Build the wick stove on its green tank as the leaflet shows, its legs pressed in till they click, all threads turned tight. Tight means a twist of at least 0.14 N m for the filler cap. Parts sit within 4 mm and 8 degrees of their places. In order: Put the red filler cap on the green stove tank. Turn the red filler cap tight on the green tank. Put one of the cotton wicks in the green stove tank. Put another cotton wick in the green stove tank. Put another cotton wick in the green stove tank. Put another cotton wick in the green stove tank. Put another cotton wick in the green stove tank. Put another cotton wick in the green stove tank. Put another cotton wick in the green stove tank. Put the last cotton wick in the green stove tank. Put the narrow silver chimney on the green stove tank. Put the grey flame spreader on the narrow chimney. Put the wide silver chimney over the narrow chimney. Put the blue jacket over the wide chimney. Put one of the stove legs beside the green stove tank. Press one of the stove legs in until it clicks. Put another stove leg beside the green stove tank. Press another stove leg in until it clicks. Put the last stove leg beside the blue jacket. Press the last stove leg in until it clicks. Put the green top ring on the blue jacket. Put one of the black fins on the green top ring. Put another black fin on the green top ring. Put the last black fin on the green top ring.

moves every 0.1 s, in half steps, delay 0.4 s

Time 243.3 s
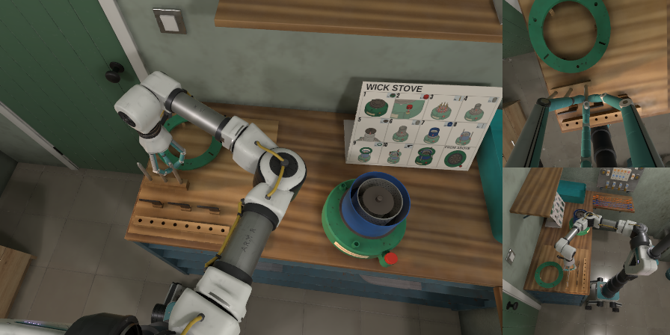C564 R430715362500600500564500423007t500491700i509505700m491505700e508650320

R611458494
R634468495
R645474496499502498500
R650480498499502498500
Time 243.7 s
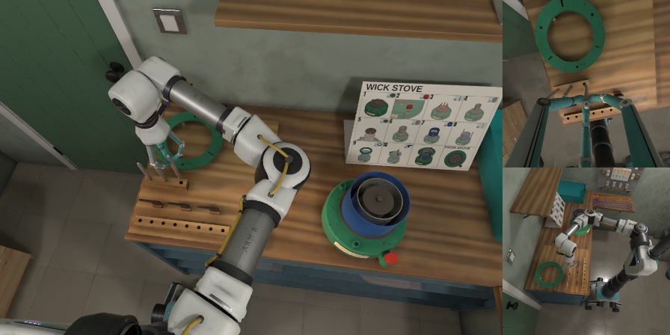C564 R434704361500600500564500423007t500491700i509505700m491505700e512645318

R651484500
R650488503499502498500e584490423
R651490504e578490421
R652490506500504500500e572486421
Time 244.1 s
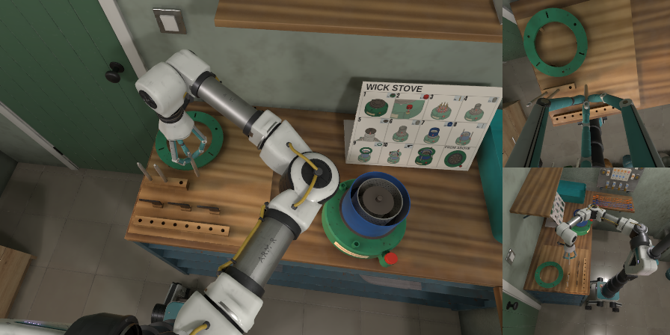C564 R454700361500600500564500423007t500491700i509505700m491505700e527643308

R653490508e566490422
R653490508
R653490508499502498500
R651490509
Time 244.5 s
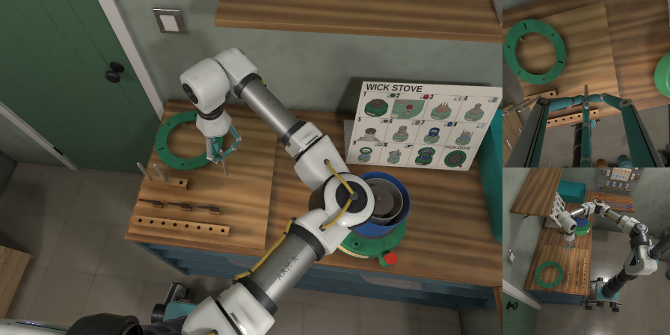C564 R477698361500600500563500422007t500491700i509505700m491505700e539641297

R652492511501502497500
R652490511
R653490508502502499500
R654490505
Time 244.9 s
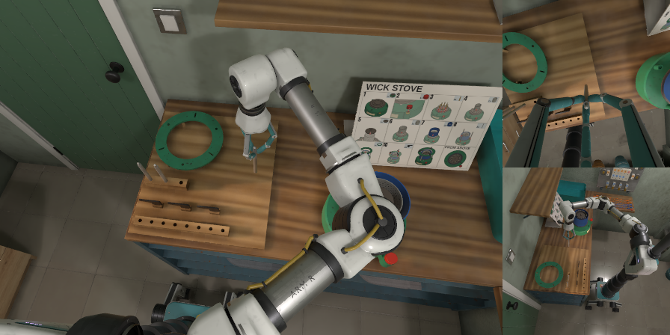C564 R501697362500600500562500421007t500491700i509505700m491505700e546640286

R654490505499504498500
R653490504
R652490502
R651492500501502497500
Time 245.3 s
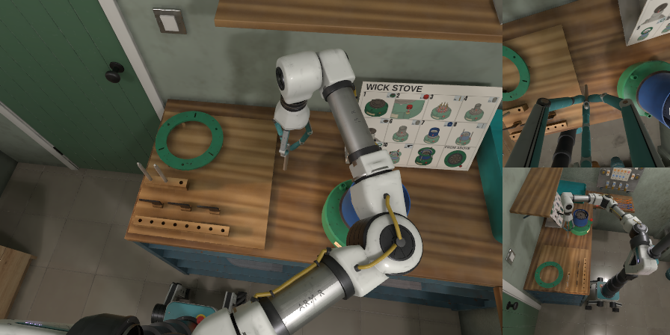C564 R524696364500600500561500421007t500491700i509505700m491505700e551639279

R653492495502502499500
R653490490502502499500
R653490484
R650492477501502497500
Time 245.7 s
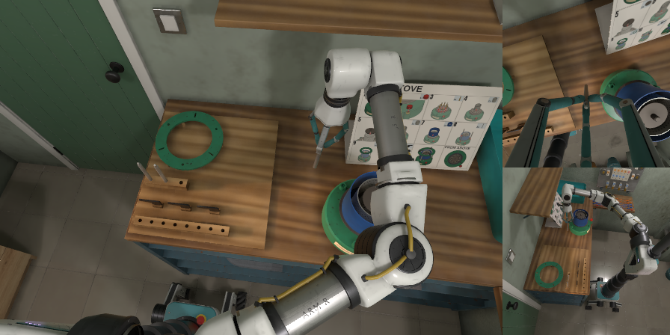C564 R548695364500600499560500420007t500491700i509505700m491505700e552638277

R647494467
R643494453501502497500
R638496440501502497500
R626500419499504498500
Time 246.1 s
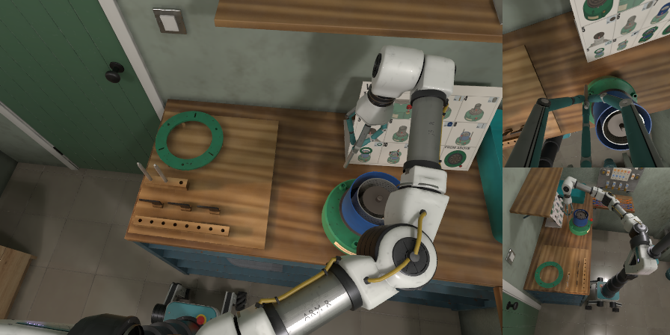C564 R572694363499600500559500419007t500491700i509505700m491505700e552636277

R611502402
R589506385
R566510378
R542510389
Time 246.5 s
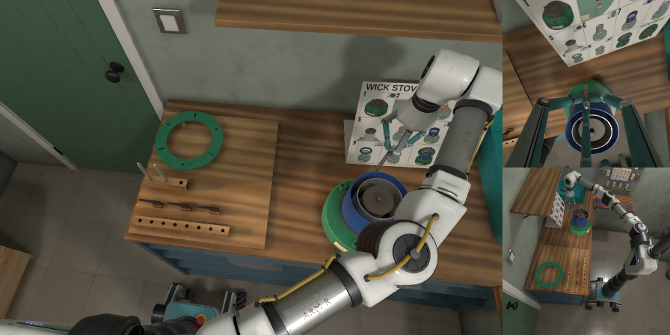C564 R594694356499600500558500419007t500491700i509505700m491505700e552634277

R524508408502502499500
R509512441
R500516467
R496514486
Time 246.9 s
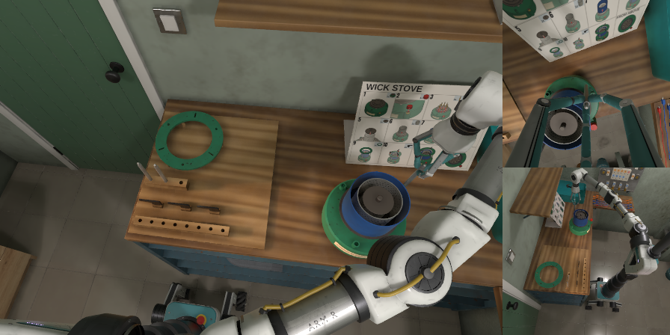C564 R608696340500600500557500418007t500491700i509505700m491505700e557635264

R495512494498500501500
hold
hold
R497498497
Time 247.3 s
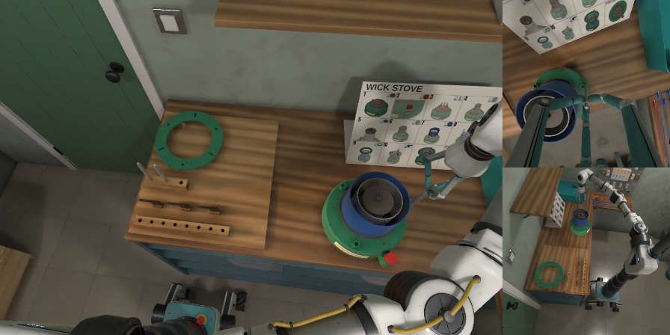C564 R610698331500600500557500418007t500491700i509505700m491505700e559637256

hold
hold
hold
hold
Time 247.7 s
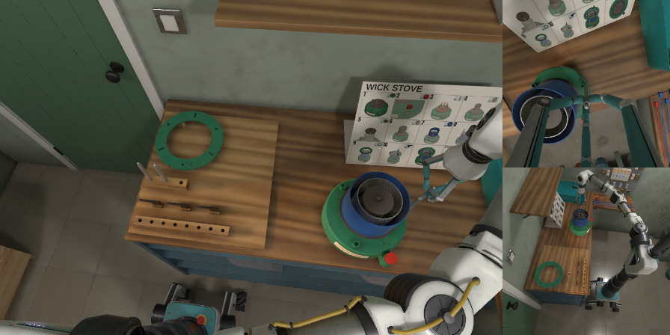C564 R610700331500600500557500418007t500491700i509505700m491505700e559637256

hold
R495496498
R494494496
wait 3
R495496498
hold
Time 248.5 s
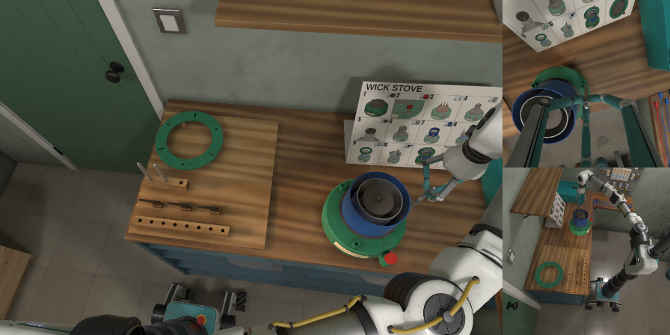C564 R610700331500600500557500418007t500491700i509505700m491505700e559637256

hold
R485502500
R477506502
R474512501
R479516498
R486520498
R492522497
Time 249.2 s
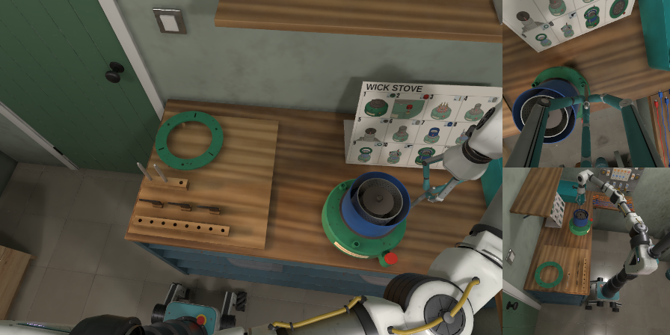C564 R610700331500600500557500418007t500491700i509505700m491505700e559637256

R493522499
R494522496
R495522498
R496522495
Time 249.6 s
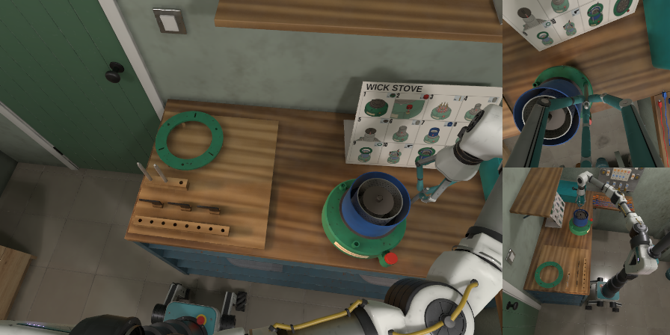C564 R607703331500600500557500418007t500491700i509505700m491505700e560638254

hold
hold
R497500497
hold
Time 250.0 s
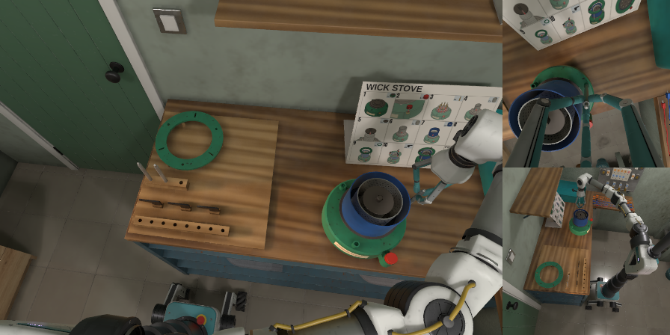C564 R607707331500600500557500418007t500491700i509505700m491505700e560639254

hold
Rt500501500i499500500m501500500
Rt500499500i500500501m500500501
Ri501500500m499500500
Rt500499499i501500499m499500499
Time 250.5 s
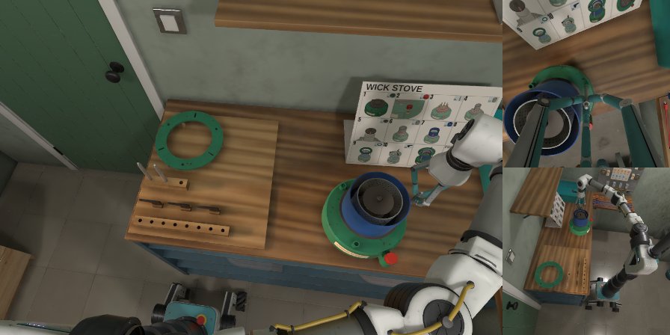C564 R607708331500600500557500418009t500490700i509506701m490506701e560640254

Rt500498500i502501499m499501499
Rt500497500m498501500
Rt500495500i504502500m496503500
Rm497502500
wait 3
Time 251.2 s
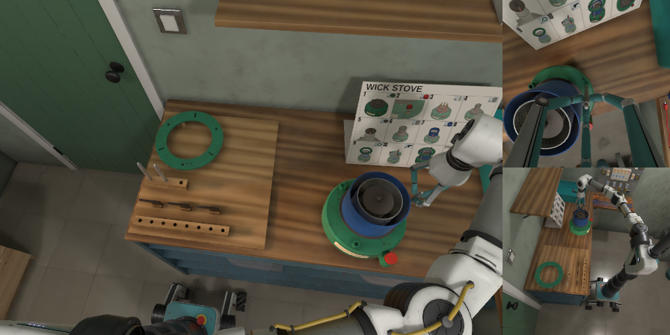C564 R607709331500600500557500418014t500487700i512507700m488506700e560640254

hold
R497492497
R497484497
R495474498
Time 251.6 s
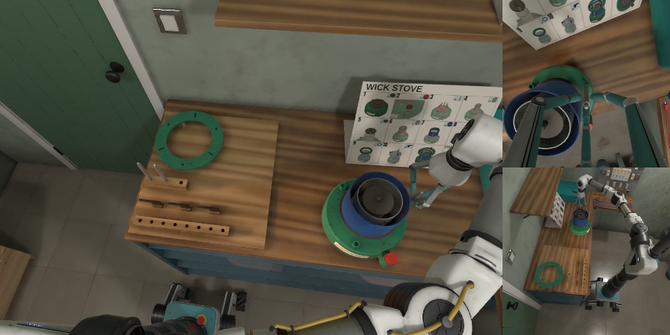C564 R607709331500600500557500418021t500483700i514508700m485508700e560640254

R495468498
R495470498
hold
hold
hold
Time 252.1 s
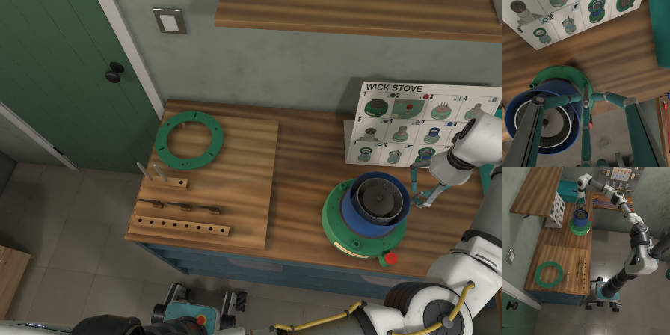C564 R607707331500600500557500418021t500483700i514508700m485508700e560639254

hold
Rt500503500i497498500m504498500
R497496497t500505500i495497500m506497500
Rt500505500i495497500
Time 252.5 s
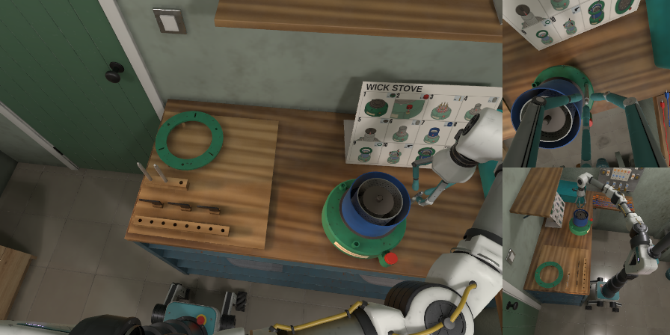C564 R607704331500600500557500418021t500483700i514508700m485508700e560639254

Rt500505500i495497499m506497499
Rt500505500i495497499m506497499
Rt500505500i495497500m505497500
Rt500502499i497498499m503498499
Rt500506497i492495496m508495496
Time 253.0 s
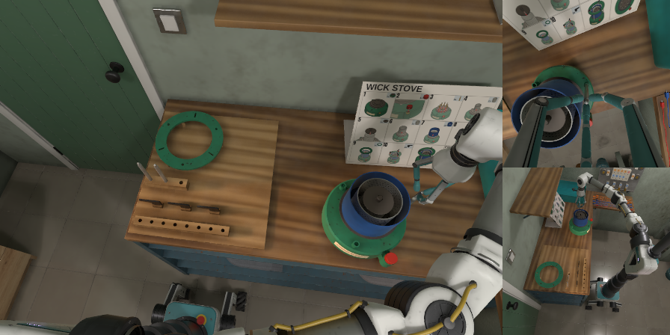C564 R607704331500600500557500418009t500489700i510506700m491505700e560639254

Rt500510495i487492493m513492493
Rt500511495i486492493m514492493
hold
hold
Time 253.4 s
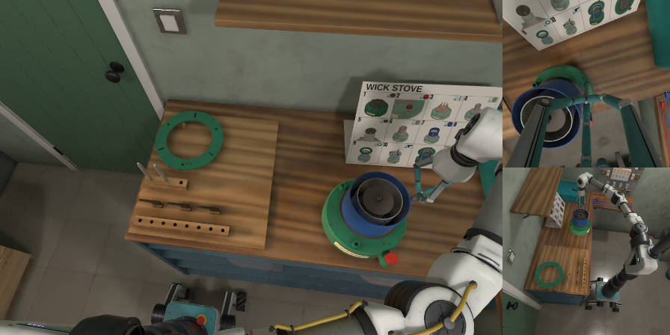C564 R607704331500600500557500418005t500491700i508504700m493504700e560639254

hold
Rt500510497
hold
R497506497
R497514497
R497524497
R497532497i487493495m511493496
R499532498
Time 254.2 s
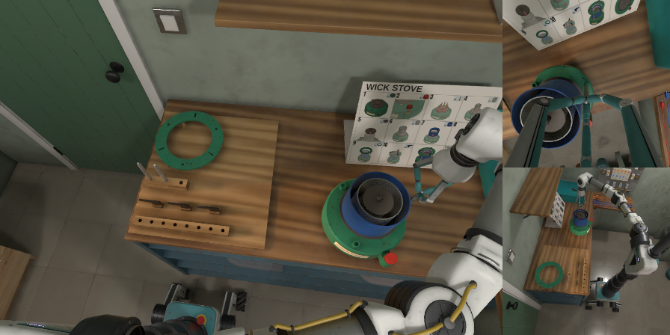C564 R607704331500600500557500418003t500492699i507504699m494504699e560639254

Rm512492495
hold
hold
R499518498
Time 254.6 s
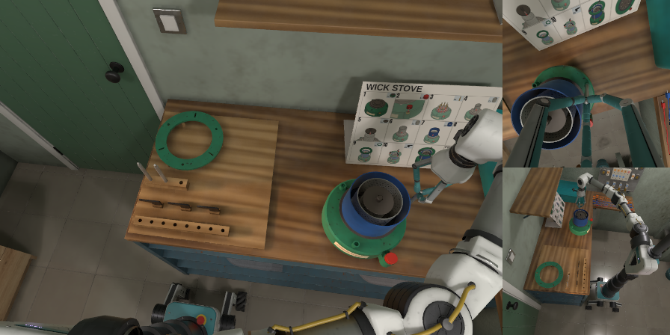C564 R606705331500600501556500417002t500492699i507504698m496504698e560639254

R499506498
R498496501
R497486499
R497484499
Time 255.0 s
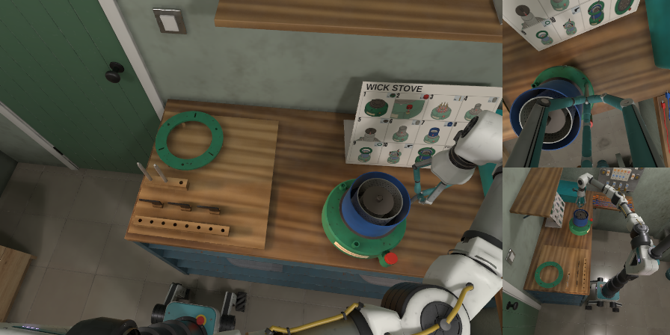C564 R606705331500600501556500417002t500493699i507504697m496504697e560639254

hold
hold
R495488498
Rm516492493
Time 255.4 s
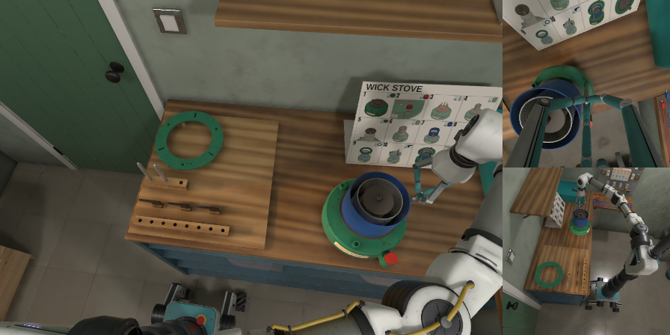C564 R607704331500600499557500418002t500492699i506504699m494504699e560639255

hold
hold
Rt500505498i494496497m508496497
Rt500499500i499500500m499500500
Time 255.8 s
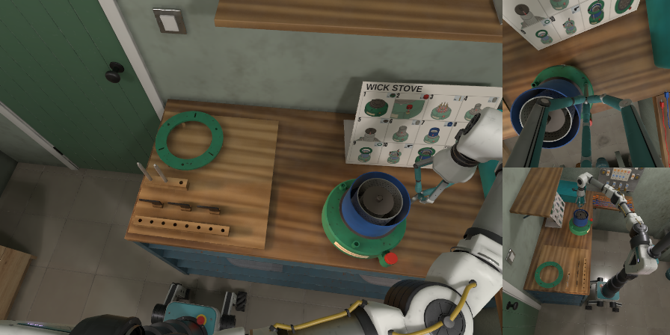C564 R607704331500600499557499418003t500492699i506505699m494504699e560639254

Ri501500500
Rt500498500i501500500m499500500
Rt500498500i502501500m499501500
Rt500497500i502501499m498501499
Rt500492500i507504499m492504499
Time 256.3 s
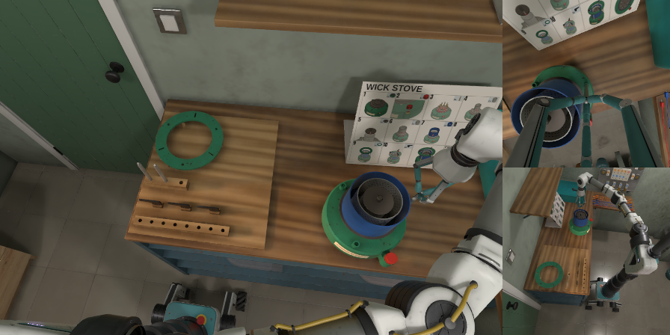C564 R607703331500600500557500418006t500491699i507506700m492505700e560638254

Ri507503500m492504500
hold
hold
R497486497t500499500
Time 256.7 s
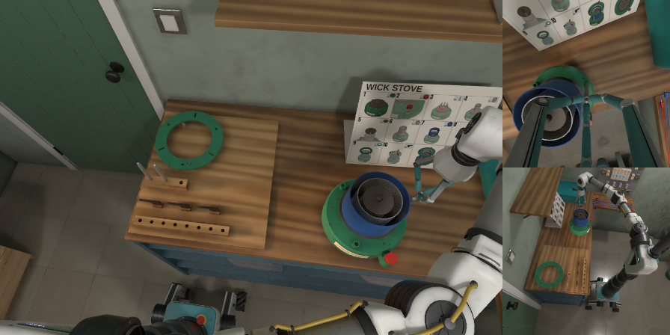C564 R607703331500600500557500418011t500488699i510507699m491506699e560638254

R497468497
R490454498
R482452499
R460460503
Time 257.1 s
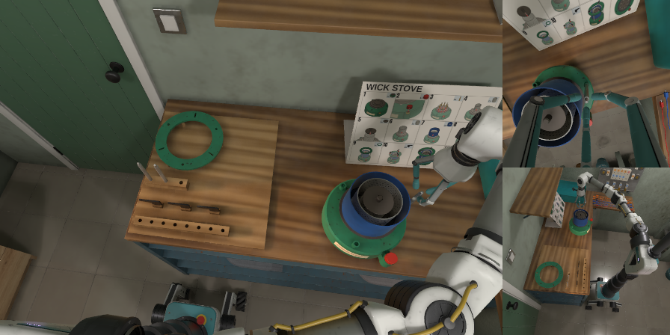C564 R607703331500600500557500418025t500482699i516509699m483510699e560638254

R433468508
R402478511
R375486515
R354494517e505502478
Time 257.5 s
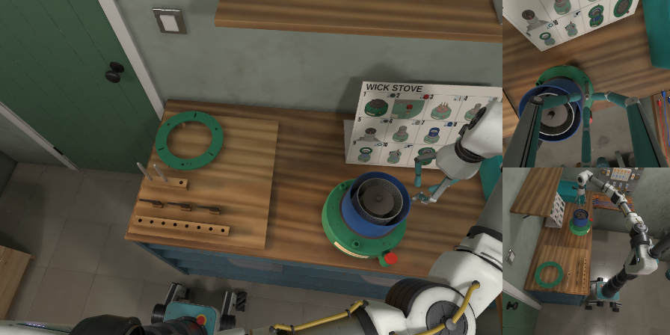C564 R606697331500600500557500418025t500481699i516509699m483510699e560637254

R344500520e504502485
R341506521e502502495
R340510519
R340510519
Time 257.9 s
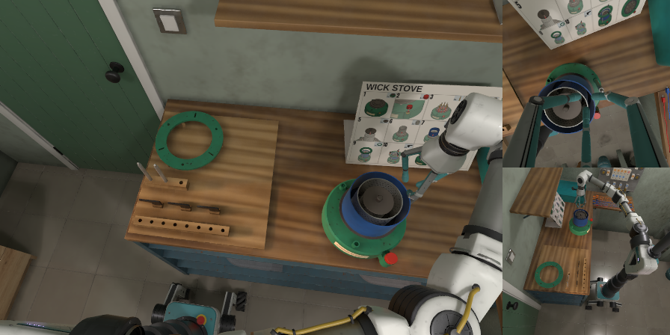C564 R592695334500600500557499418025t500481699i516509699m483510699e561637250

R340512519
R340514519
R341514521501500502500
R343514520
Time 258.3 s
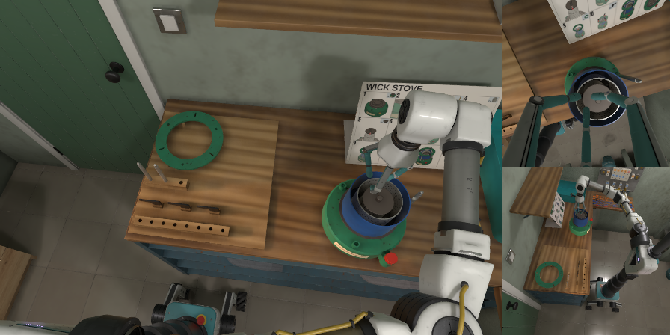C564 R569696337501600500557499418025t500481699i516509699m483510699e561637250

R343514520
R340514519e483504560
R340514519e477508570
R340514519e474506573
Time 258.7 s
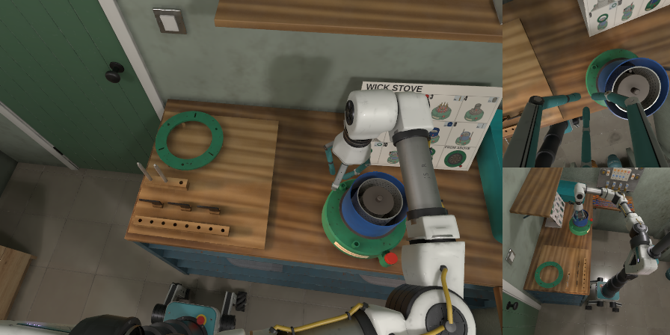C564 R545698341501600500557500418025t500481699i516509699m483510699e559639256

R342514519
R343514520
R343514520
R343512520
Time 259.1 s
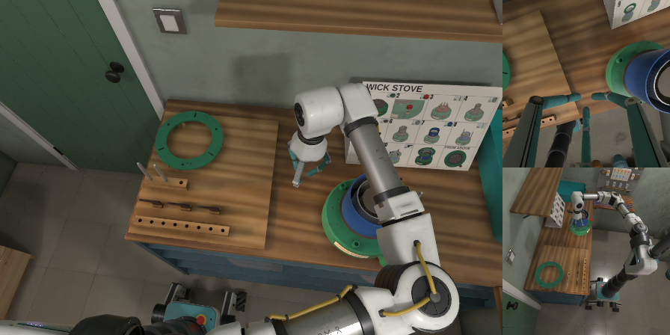C564 R521701345500600500557500418025t500481699i516509699m483510699e556640267

R340512519
R340510519
R340510519
R343508520e419506593
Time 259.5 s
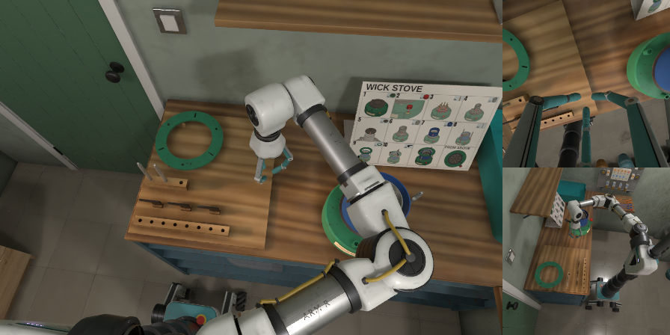C564 R498703349500600500557500418025t500481699i516509699m483510699e549642281

R343506520
R340502519
R340500519
R340502519
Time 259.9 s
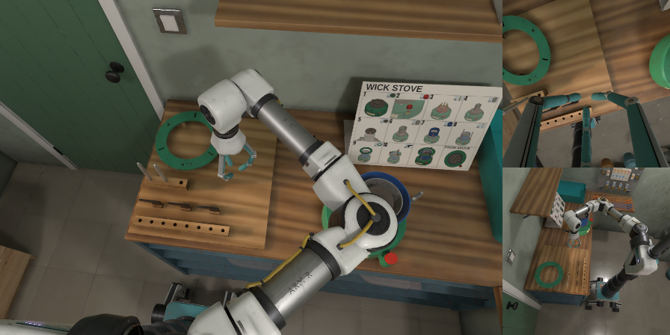C564 R474705353500600500557500418025t500481699i516509699m483510699e538644297

R342506519
R346516519
R352528518
R371534514
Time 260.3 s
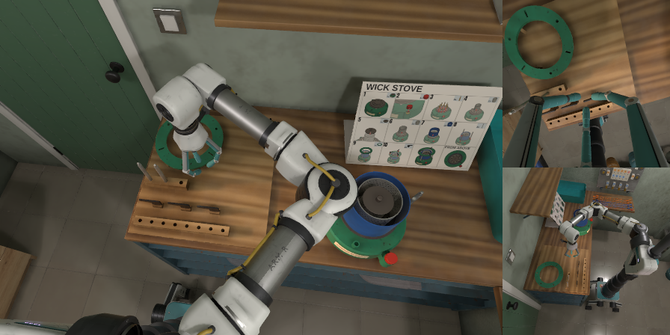C564 R450706357500600500557500418025t500481699i516509699m483510699e522644312

R398532511
R429524508
R458516504
R477508502
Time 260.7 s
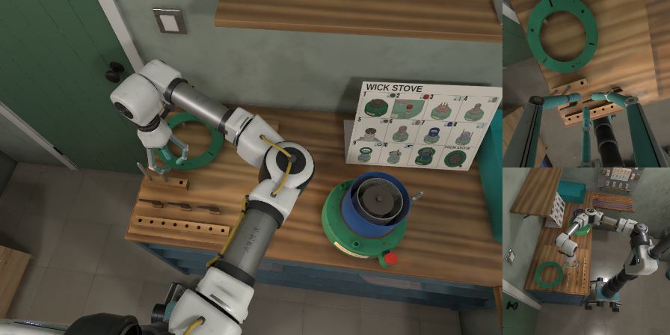C564 R428709360500600499557499418025t500481699i516509699m483510699e504646322

R488502499
hold
hold
hold
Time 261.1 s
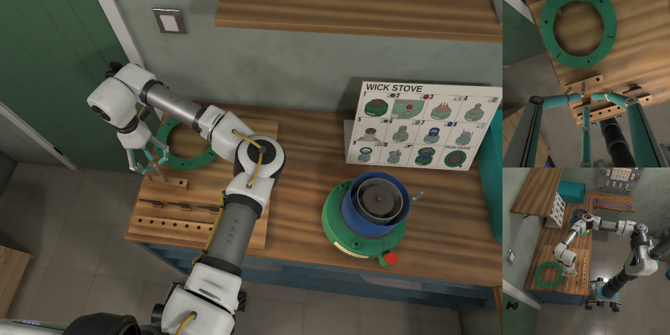C564 R417713362500600500556500417025t500481699i516509699m483510699e496647325

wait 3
R499500498
hold
hold
R499512503
R501524506
R501536506
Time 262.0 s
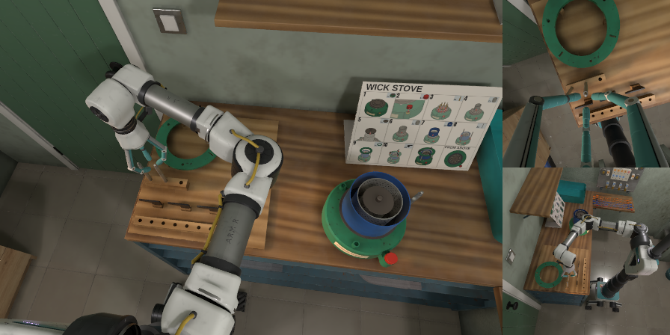C564 R416713362500600500557500418025t500481699i516509699m483510699e496647325

R500540504
R498538501
R497536499
R497532497
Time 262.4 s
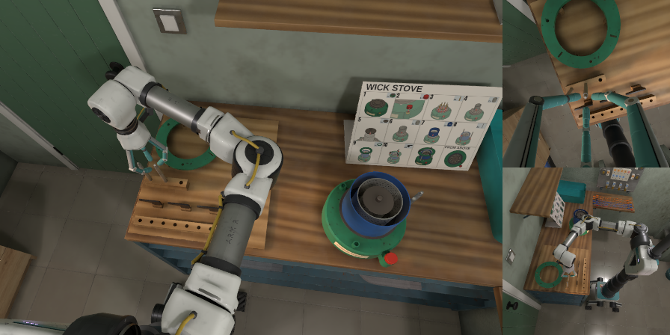C564 R416716363500600500557500418025t500481699i516509699m483510699e496649325

R497526499
R497518499
hold
hold
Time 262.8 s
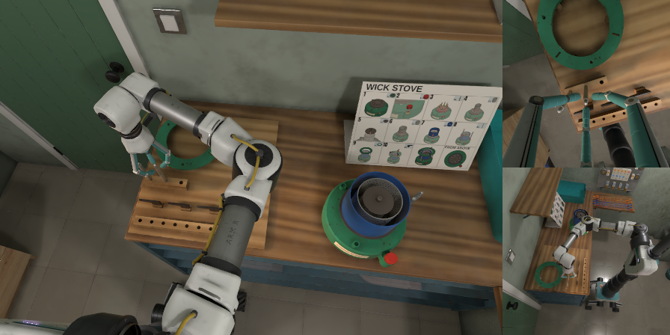C564 R416722363500600500557500418025t500481699i516509699m483510699e496652324

hold
hold
Rt500511500i492495500m509495500
hold
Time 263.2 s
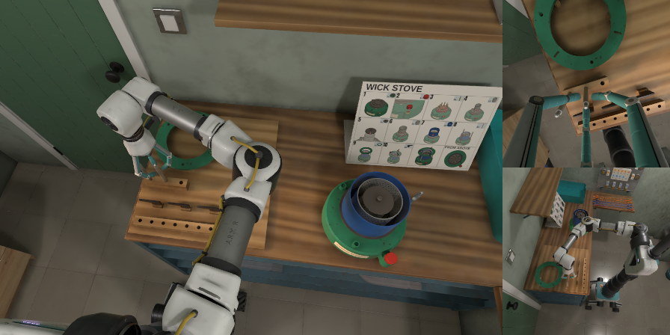C564 R416725363500600500557500418025t500481699i516509699m483510699e496653324

Ri493496500
Ri496498500m504498500
Rt500503500i494497499m506496499
Rt500504500i492496499m508495499
Rt500506499i491495497m510494497
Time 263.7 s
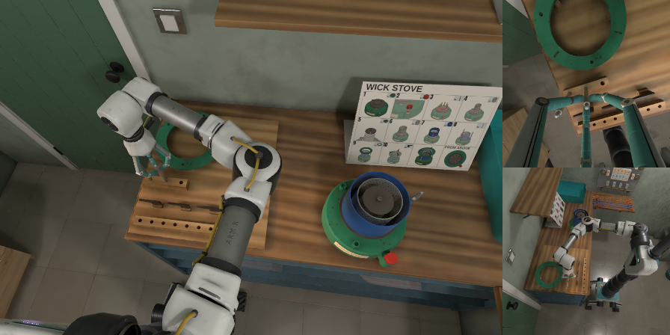C564 R416725363500600500557500418010t500490700i510506700m490506700e496653324

Rt500507499i490495497m512493496
Rt500508497i488495495m513493494
Rt500509496i487494493m514492492
hold
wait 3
